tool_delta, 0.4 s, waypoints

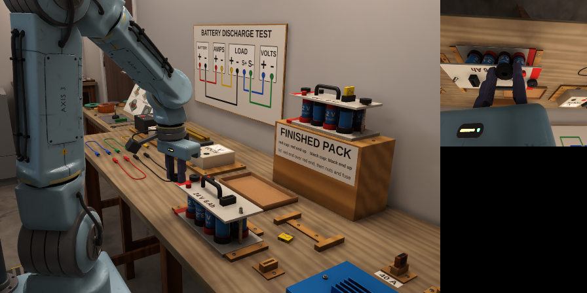R -110 324 833, 0 100 0, -73 0 68, 27. Camera 467, 0 29 96, 100 0 0

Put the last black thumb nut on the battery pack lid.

R507449503500500424490
